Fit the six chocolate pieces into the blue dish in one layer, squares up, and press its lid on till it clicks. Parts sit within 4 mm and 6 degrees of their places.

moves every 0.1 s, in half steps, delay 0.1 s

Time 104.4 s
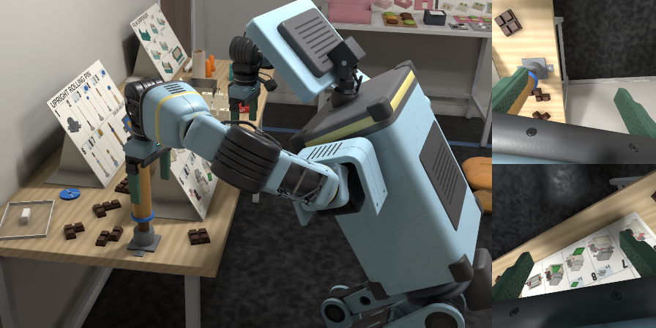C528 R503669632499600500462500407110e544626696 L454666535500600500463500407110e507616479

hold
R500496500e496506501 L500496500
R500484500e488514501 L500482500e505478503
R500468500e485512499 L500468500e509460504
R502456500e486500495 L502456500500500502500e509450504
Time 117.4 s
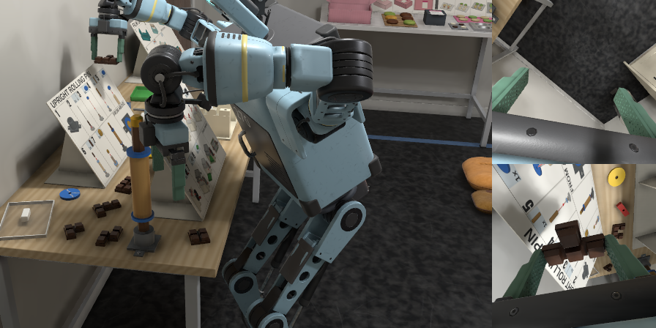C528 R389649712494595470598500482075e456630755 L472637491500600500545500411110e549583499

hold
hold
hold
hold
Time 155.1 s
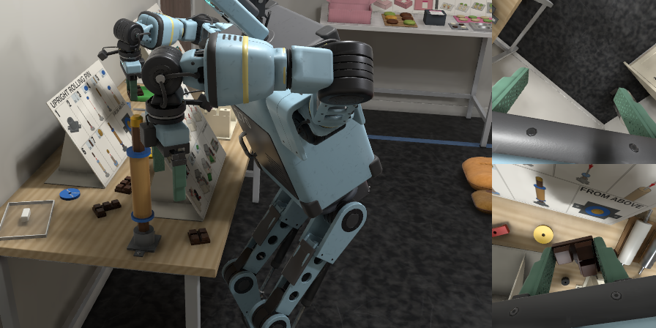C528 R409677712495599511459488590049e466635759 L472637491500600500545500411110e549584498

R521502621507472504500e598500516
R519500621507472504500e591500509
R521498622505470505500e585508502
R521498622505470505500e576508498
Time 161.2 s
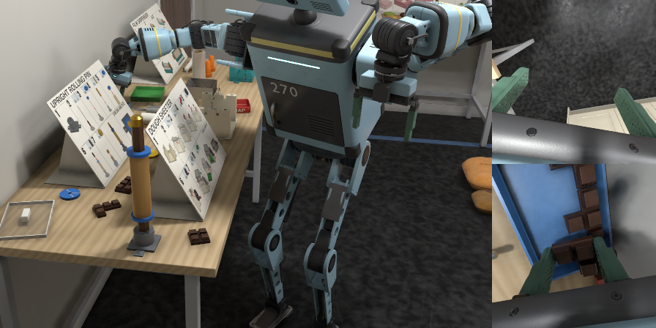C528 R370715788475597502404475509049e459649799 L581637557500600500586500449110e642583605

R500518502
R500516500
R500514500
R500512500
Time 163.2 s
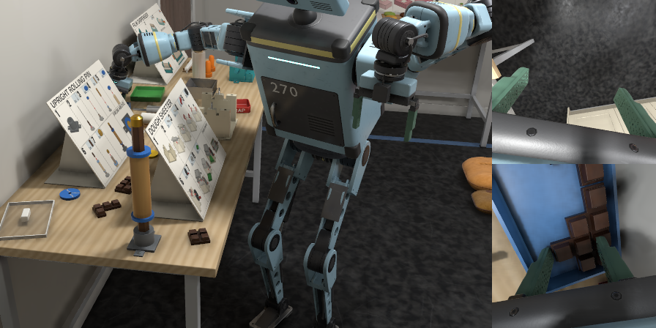C528 R369720788474597502404474509055e458650799 L581637557500600500586500449110e642583605

R502484500
R502474500
R500468500e503492503
R500468500e500498502
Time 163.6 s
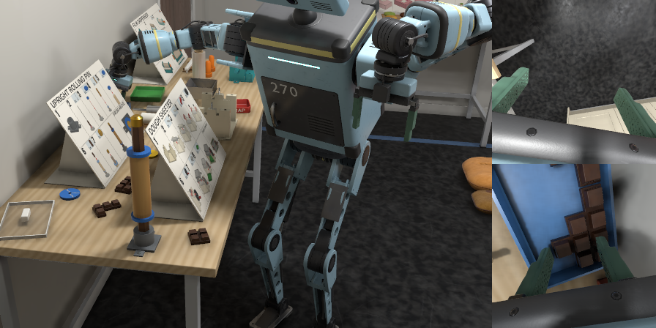C528 R370716788474597502404474509055e459648799 L581637557500600500586500449110e642583605

R500476498
R500486500
hold
hold
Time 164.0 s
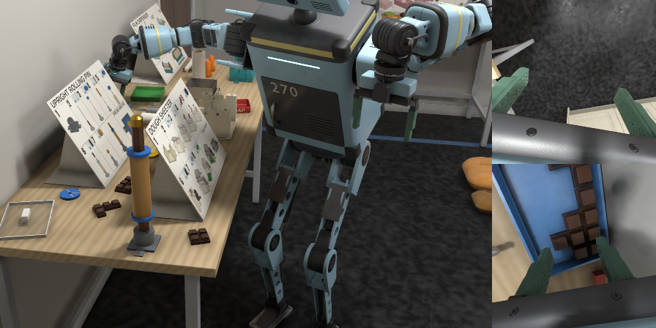C528 R370712788474597502404474509055e459648800 L582637557500600500586500449110e642583605

hold
R512482497500500500533
R523462492
R535442483500506498500e527482516
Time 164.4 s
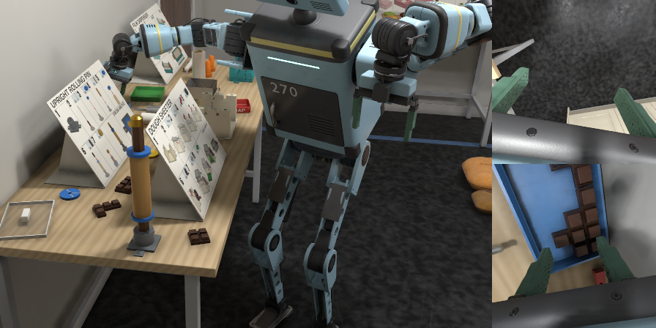C528 R371709788474597502404474509063e460647800 L581637557500600500586500449110e642583605

R545428473499514496500e530480515
R554418458499522496500e526474514
R560414449501530494500e521476511
R563412444501534494500e510478506
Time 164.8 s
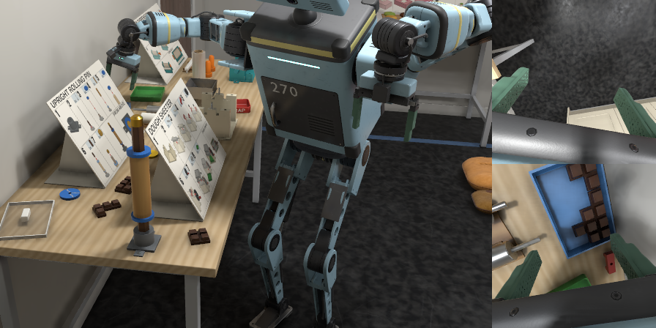C528 R382693780477597505405476522088e466642804 L581637557500600500586500449110e642583605

R559414439499534494500e500478502
R558420433499534494500e489476498
R558426423499534494500e483452496
R550442408497534495500e468426487
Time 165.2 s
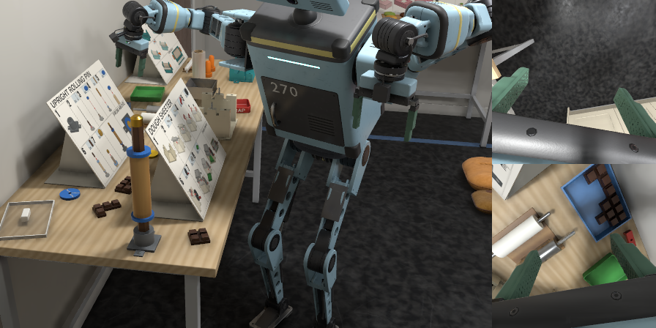C528 R395674767482598509413479546088e467637805 L581637557500600500586500449110e642583605

R542464393497534495500e453424476
R529490382497534495500e432450465
R518512378497536495500e415484453
R510524378497534495500e406502440
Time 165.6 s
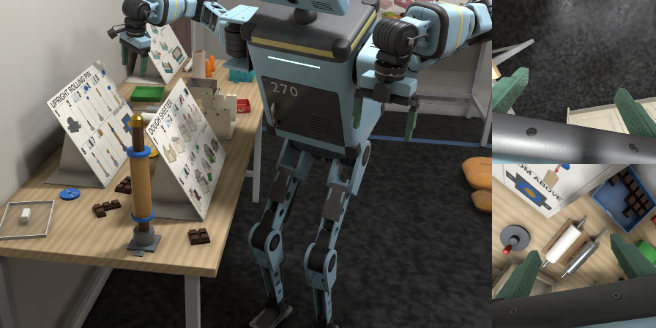C528 R403668743488599511427483567088e458624800 L582637557500600500586500449110e642583605

R509532381495534495500e408512432
R507534381495534497500
R507534383495534497500
R507534381495534497500
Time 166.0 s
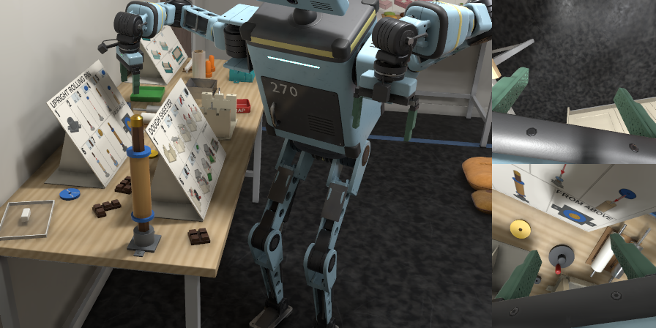C528 R405675717494599510447488584088e437625786 L582637557500600500586500449110e642583605

R507532381496534499500
R505532382496534499500
R505534382496534499500
R505534382494534499500
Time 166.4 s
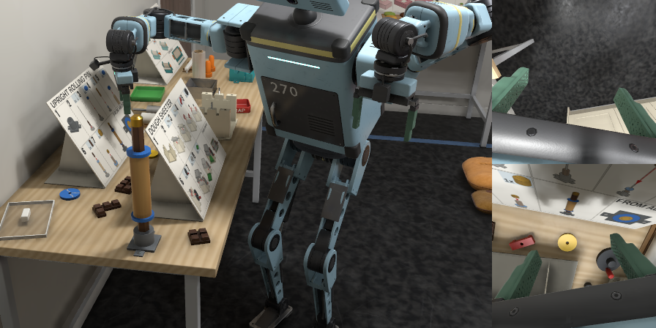C528 R406682691498600508470491595088e422631765 L581637557500600500586500449110e642583605

R507534381494534499500
R507534381494534501500e475524395
R507538383494532501500
R506546389494534501500
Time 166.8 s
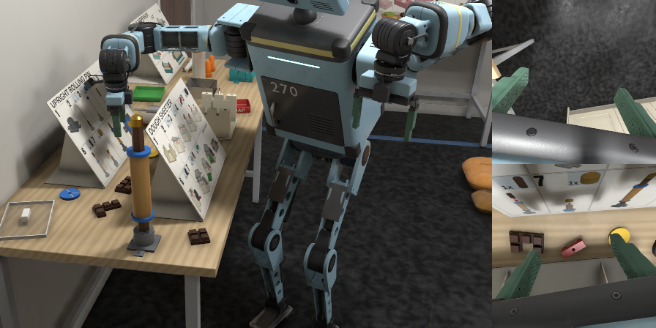C528 R407690665500600505496495600088e414638742 L581637557500600500586500449110e642583605

R512558403496534501500
R519568425496530501500
R525572451495526503500
R524564472497518503500
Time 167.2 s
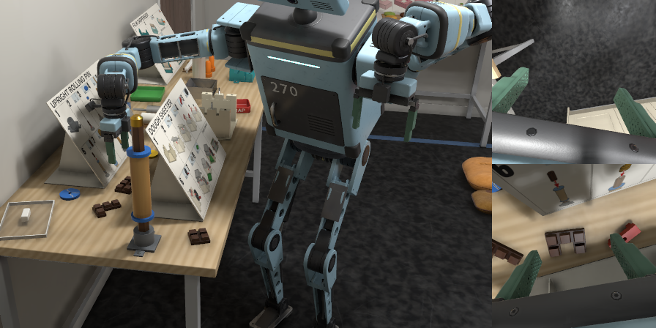C528 R411703645501600502519498598088e413645723 L581637557500600500586500449110e642583605

R521548483496510501500
R514532490498506500500
R509520494
R503508497
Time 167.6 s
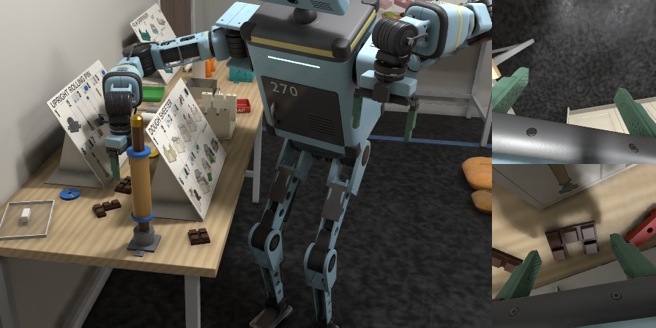C528 R415713641500600500527500596088e414650719 L581637557500600500586500449110e642583605

hold
hold
hold
R503508497
R505516495
